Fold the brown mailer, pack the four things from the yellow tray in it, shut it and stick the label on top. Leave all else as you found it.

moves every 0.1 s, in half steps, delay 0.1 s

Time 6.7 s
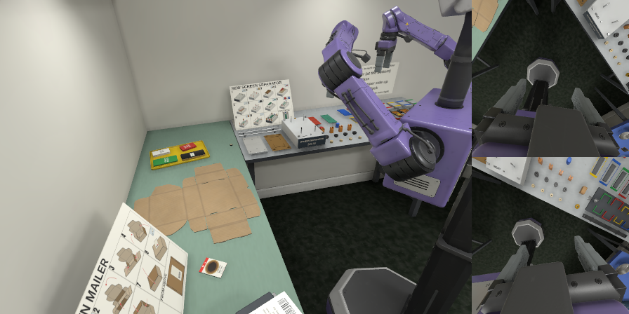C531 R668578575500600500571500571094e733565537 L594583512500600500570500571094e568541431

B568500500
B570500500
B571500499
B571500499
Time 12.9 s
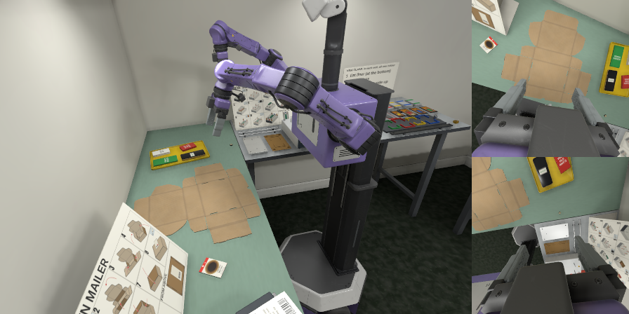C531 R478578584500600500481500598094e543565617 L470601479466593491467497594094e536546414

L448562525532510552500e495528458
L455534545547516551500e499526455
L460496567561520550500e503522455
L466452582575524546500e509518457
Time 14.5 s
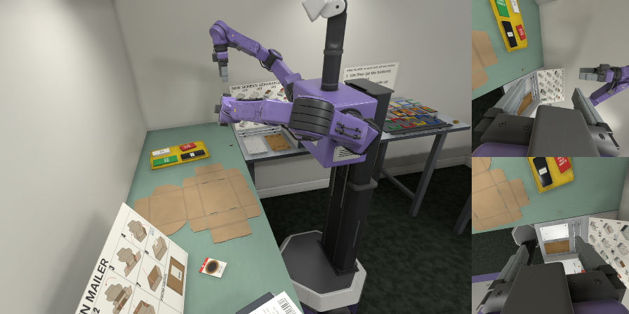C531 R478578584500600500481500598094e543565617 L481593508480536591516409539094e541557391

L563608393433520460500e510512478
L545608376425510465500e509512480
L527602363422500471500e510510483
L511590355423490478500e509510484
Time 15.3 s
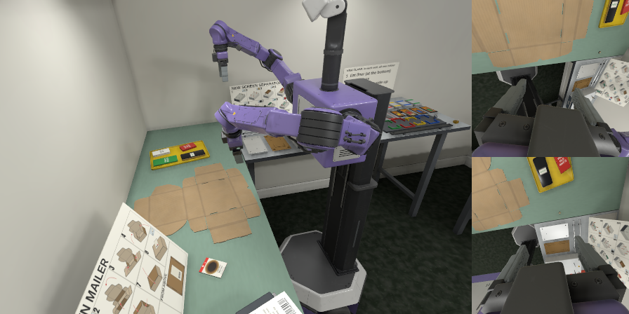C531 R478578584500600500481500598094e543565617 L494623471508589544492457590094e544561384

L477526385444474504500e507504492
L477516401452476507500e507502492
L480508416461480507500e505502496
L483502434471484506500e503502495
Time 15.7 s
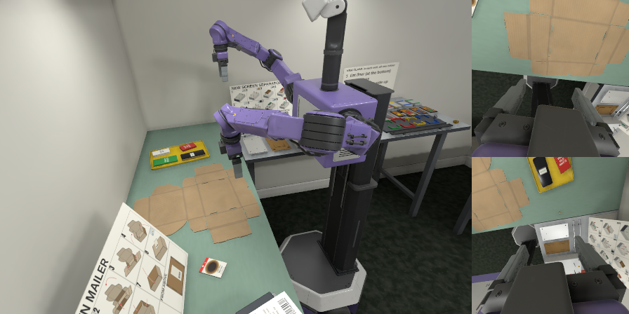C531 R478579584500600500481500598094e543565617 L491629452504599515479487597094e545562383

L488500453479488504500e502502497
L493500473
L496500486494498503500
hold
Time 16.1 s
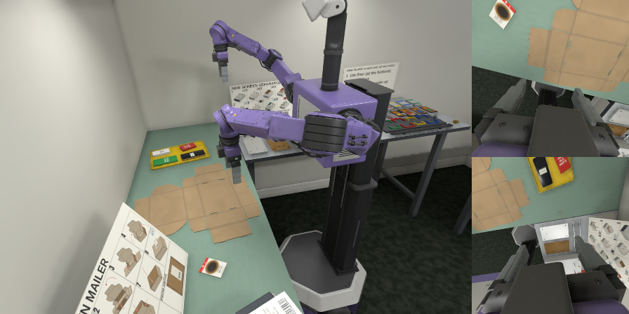C531 R478578584500600500481500598094e543565617 L489629443501600501472499596094e546562382

L498500499499500502500
hold
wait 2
R500500500500498500500
R497502501502494501500
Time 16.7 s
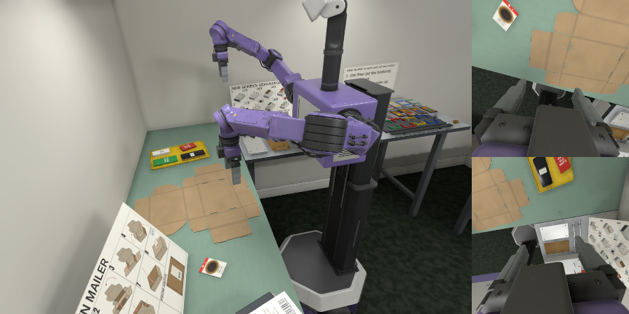C531 R478578584500600500481500598094e543565617 L488630442500600500472500596094e546562382

R493504500506488501500
R487506499510482503500
R479510497513474505500
R471512494517466507500
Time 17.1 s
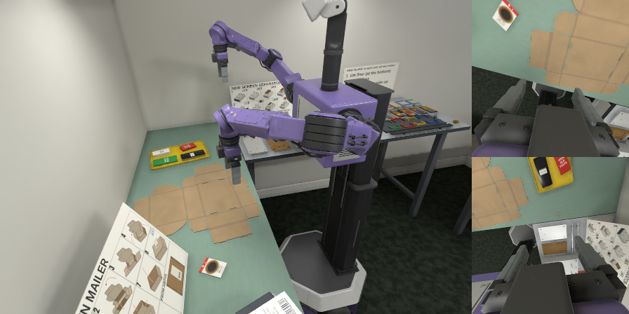C531 R477579584499600502476498597094e543565616 L488629442500600500472500596094e546562382

R464516490519456507500e488484488
R457518486521448508500e486480485
R450522478524438507500e484478484
R441524470524430510500e481480482
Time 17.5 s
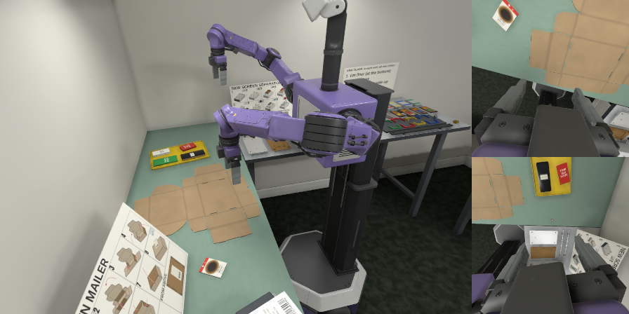C531 R473581583495599510459489590094e541563615 L488629442500600500472500596094e546562382

R434530459526422511500e475480479
R429534444526416511500e470482476
R424540428526408511500e467484474
R422548408523402511500e462484470
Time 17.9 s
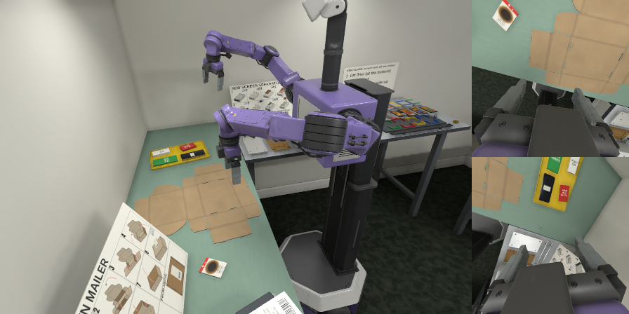C531 R462586578483596521425473561094e537559611 L488630442500600500472500596094e546562382

R421556386521394512500e459486467
R426564366518390513500e456490465
R432572347515386514500e453492461
R440576330511382516500e450496459
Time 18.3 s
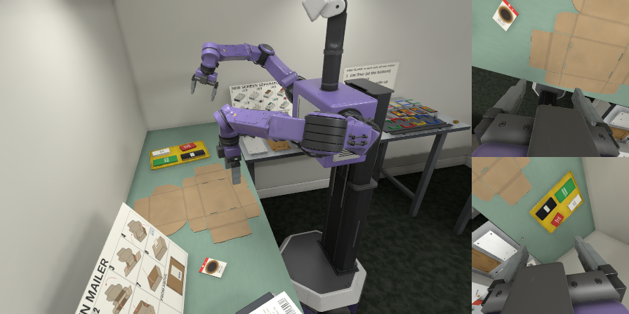C531 R450594561466592519407464508094e531557606 L488630442500600500472500596094e546562382

R446580320510382522500e448502458
R446576315508384530500e445508456
R441566319511386541500e445514456
R429548328514388555500e444520453
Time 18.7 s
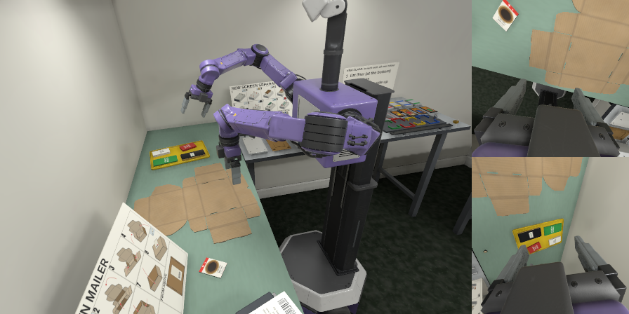C531 R440607534451587498425457449094e522556598 L488630442500600500472500596094e546562382

R415528336518390571500e444528453
R406502345524390589500
R408478349531386602500
R427464348540384609500
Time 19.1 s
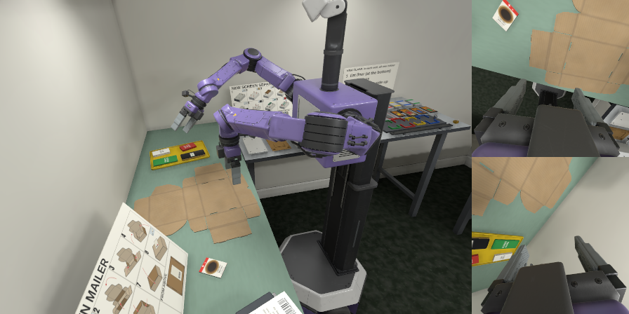C531 R429613511436572474475449418094e513559590 L488630442500600500472500596094e546562382

R457460347549380614500
R491470349554378613500
R524490356558378611500
R551518370564380605500e462540445
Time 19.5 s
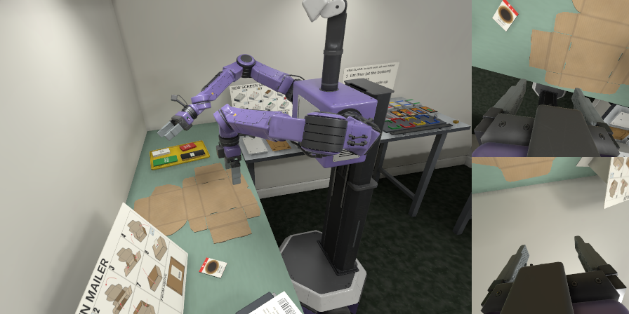C531 R417608486430540441555478419094e505565581 L488630442500600500472500596094e546562382

R567546391565382599500e466542447
R576576417570386590500e469542447
R575600447572390582500e473540447
R570618476572396575500e476538446
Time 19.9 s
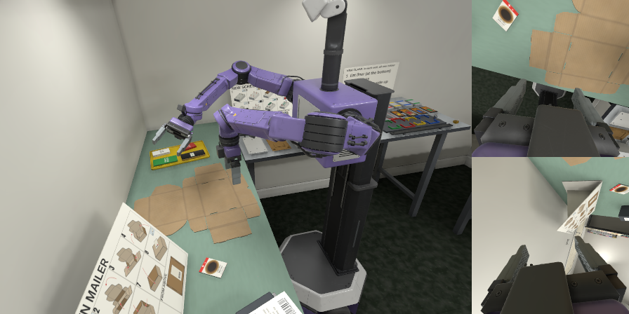C531 R427612464464534413586547483094e500570572 L488629442500600500472500596094e546562382

R559628502573400566500e481538449
R548630526570406558500e483538450
R534628545570414550500e486534452
R520618561570422543500e489534456
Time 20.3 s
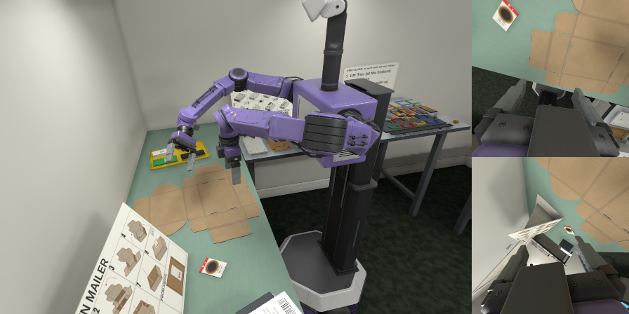C531 R437631462494560420552570549094e496577564 L488630442500600500472500596094e546562382

R510608571567430537500e490530457
R502592575563436530500e493528461
R495580576559444526500e497524466
R491566574552452521500e495522469
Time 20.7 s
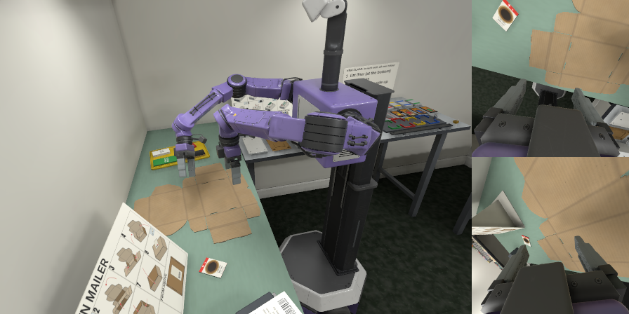C531 R439649472505585447509552585094e495582558 L488629442500600500472500596094e546562382

R488552567545458517500e498520476
R488540560541466513500e498520476
R489528549533474510500
R490520541526480506500
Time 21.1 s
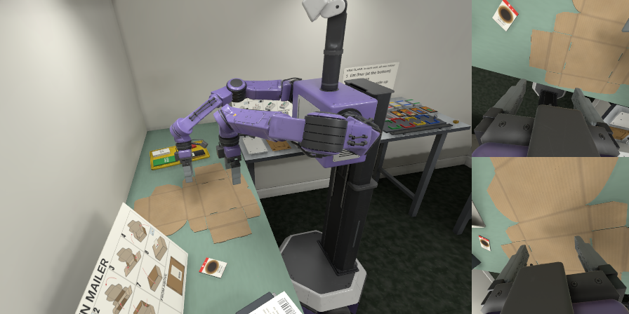C531 R438659483505596473482527595094e494585553 L488630442500600500472500596094e546562382

R494512526518486506500
R495506516
hold
hold
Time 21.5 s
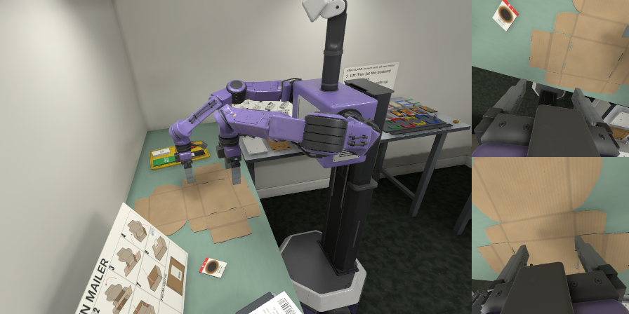C531 R436661488504599486473515595094e494586551 L488630442500600500472500596094e546562382

hold
R500504500501500498460 L498502499500500500460
R503520499501500498460 L488512493500500500460
R503542499503500499460 L471530486500500500460
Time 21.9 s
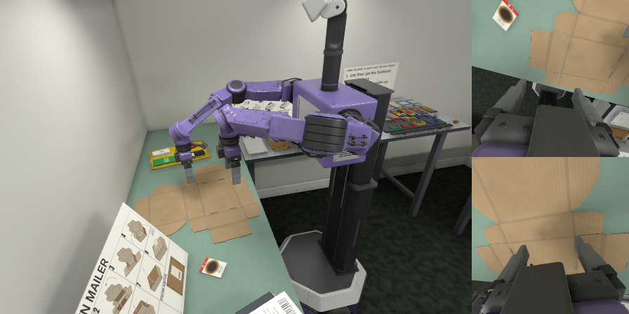C531 R436662488504599486472514595080e494586551 L488630442500600500472500596093e546562382

R500572500502500501460e497542489 L443556471500500500460
R500592500500500500460e500554484 L418580459500500500460
R500592500e502556485 L400596448500500500476
R500578500e503546483 L392606443
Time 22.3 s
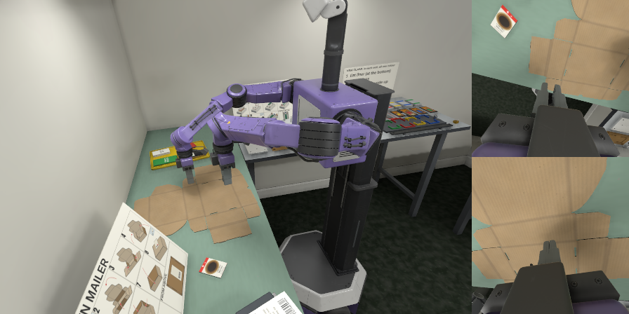C531 R437671488504599487472513595000e494592549 L481636439500600500472500596013e542567383

R500562500e505538487 L390612442
R502550501 L396618444
R502532501 L413630454499500502500e449588544
R500518500 L433638463e460588541
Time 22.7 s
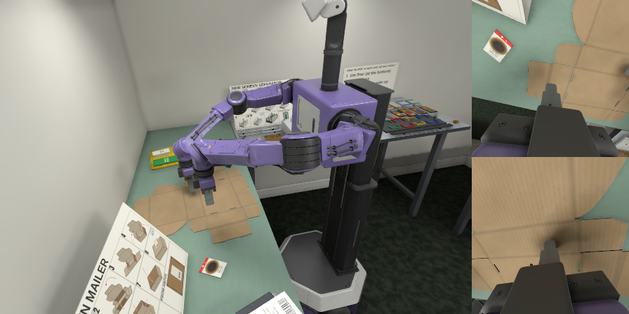C531 R437682488505599487472514595000e494599546 L464654430501600501472500596000e534578388

L459630476e469582533
L478612487
L491590495
L496570500
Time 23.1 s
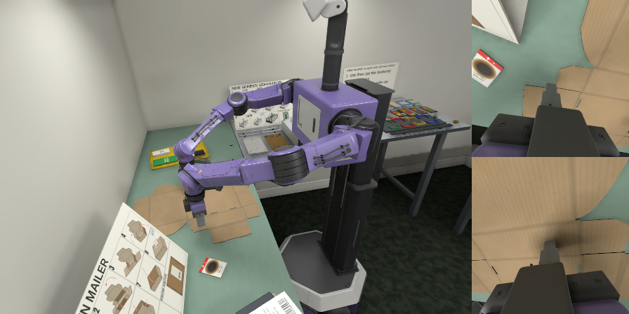C531 R437683488504599487472514595000e494599546 L456674425501600500472500596000e528591394

L497546501
hold
hold
hold
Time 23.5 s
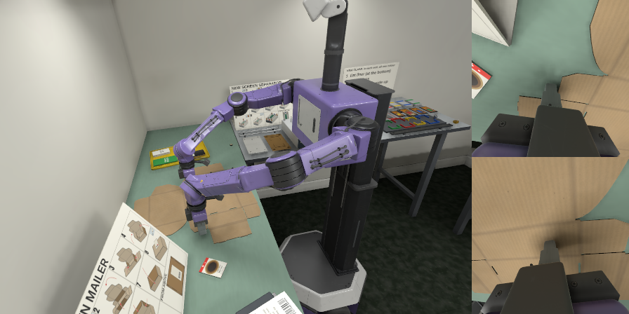C531 R437683488504599487472514595000e494599546 L456683425500600500472500596000e527595396

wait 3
L496502500
L494502499
hold
hold
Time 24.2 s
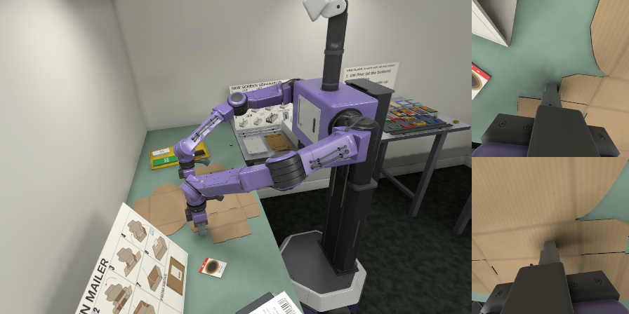C531 R437683488504599487472514595000e494599546 L455683425500600500472500596000e527595396

L497502501
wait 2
R500510500 L495506504
L490508508
R500508500 L488508516
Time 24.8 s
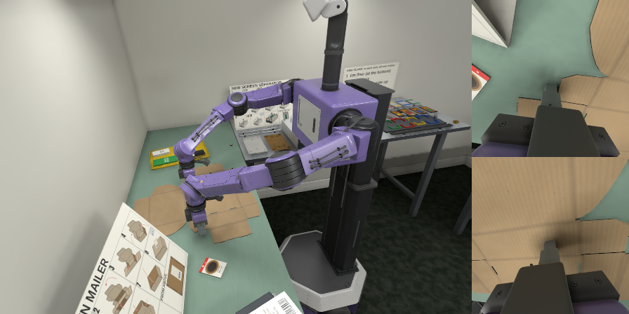C531 R437683488504599487472514595000e494599546 L455683425500600500472500596000e527596396

L490506522
hold
L496504511
L496500511
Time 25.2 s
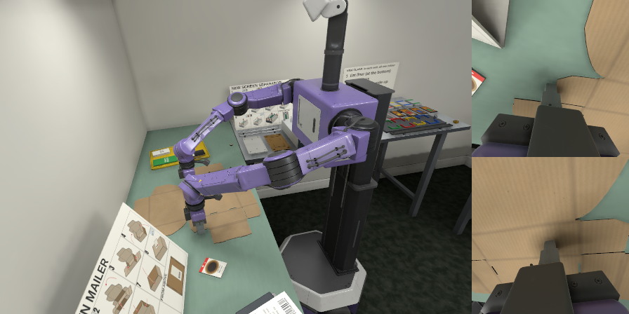C531 R437683489504599487472513595000e494599546 L454684427500600499472501596000e525596399

L497494510
L496486511511500502500
L496476511520500505500
L494468515530500508500e526504455
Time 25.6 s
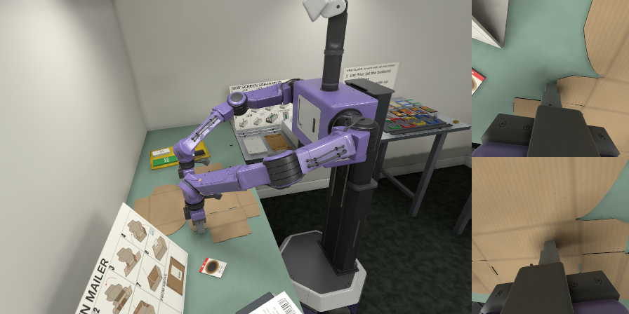C531 R436683489504599487472513595000e494599546 L454683427500600501472499596000e525596399

L493462519535500511500e529506450
L492458525538500511500e529504454
L490458533538500511500
L486462543534500509500
